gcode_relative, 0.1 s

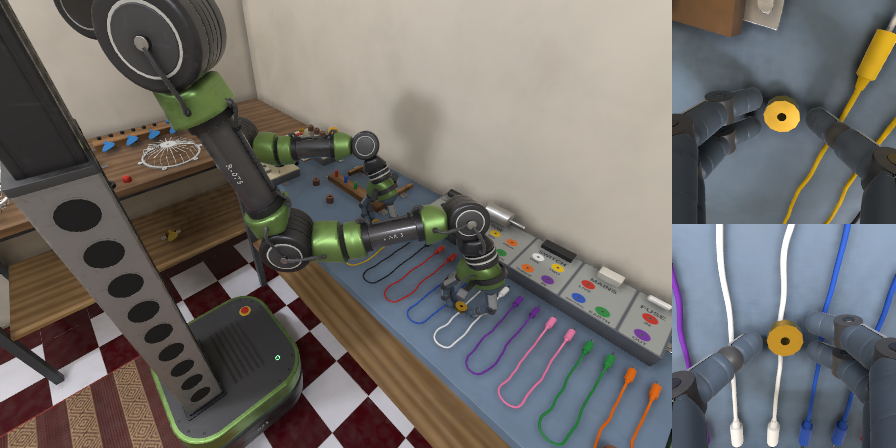R 452 -577 818, -1 5 -100, -17 98 5, 31, tips 0 -24 146, 12 24 147, -12 24 147. L 515 -243 818, -1 5 -100, 17 -98 -5, 31, tips 0 25 146, 12 -24 146, -12 -24 146. Base. Camera -30 -709 1413, 48 58 -65, 77 -64 0

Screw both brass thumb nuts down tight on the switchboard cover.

T1 G91 G1 X0.0 Y0.0 Z0.0 A0.0 B0.0 C0.0 S22.0
T1 M100 (thumb) 0.0 1.4 0.0
T1 M100 (index) 0.0 -1.5 0.0
T1 M100 (middle) 0.0 -1.4 0.0
T2 G91 G1 X0.0 Y0.0 Z0.0 A0.0 B0.0 C0.0 S23.2
T2 M100 (thumb) 0.0 -1.4 0.0
T2 M100 (index) 0.0 1.3 0.0
T2 M100 (middle) 0.0 1.3 0.0
